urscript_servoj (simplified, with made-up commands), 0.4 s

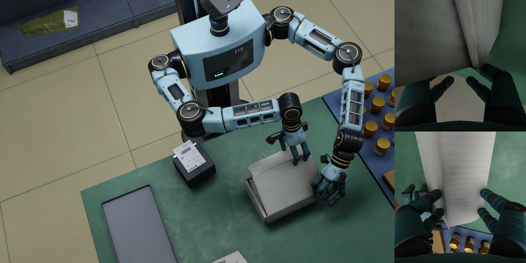R joints 102 4 -87 75 -94 92 70, 515 54 947, 25 0 -97, -97 -1 -25, 59, tips 18 -36 131, 19 39 131, -19 39 131, -19 -37 131. L joints 88 32 -97 67 -68 41 105, 674 85 858, 42 -57 -71, 28 82 -49, 21, tips 18 19 131, 19 -18 131, -19 -19 131, -19 19 131. Torso joints 576. Base. Camera 1106 -377 2368, -50 10 -86, 39 91 -12
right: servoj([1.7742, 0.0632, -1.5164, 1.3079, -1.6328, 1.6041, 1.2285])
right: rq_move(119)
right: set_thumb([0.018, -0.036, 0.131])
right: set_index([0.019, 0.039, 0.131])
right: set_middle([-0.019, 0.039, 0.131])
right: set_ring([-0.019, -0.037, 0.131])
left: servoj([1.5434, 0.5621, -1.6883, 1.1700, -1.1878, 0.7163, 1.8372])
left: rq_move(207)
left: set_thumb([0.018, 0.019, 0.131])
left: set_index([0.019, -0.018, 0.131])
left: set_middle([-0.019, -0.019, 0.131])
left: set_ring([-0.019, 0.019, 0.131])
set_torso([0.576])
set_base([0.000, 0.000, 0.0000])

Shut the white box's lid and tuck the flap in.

right: servoj([1.7472, 0.0400, -1.5320, 1.2386, -1.6343, 1.5895, 1.1819])
right: rq_move(172)
right: set_thumb([0.018, -0.031, 0.131])
right: set_index([0.019, 0.027, 0.130])
right: set_middle([-0.019, 0.027, 0.130])
right: set_ring([-0.019, -0.027, 0.130])
left: servoj([1.5429, 0.5613, -1.6876, 1.1684, -1.1866, 0.7179, 1.8353])
left: rq_move(206)
left: set_index([0.019, -0.019, 0.131])
set_base([0.000, 0.000, 0.0003])
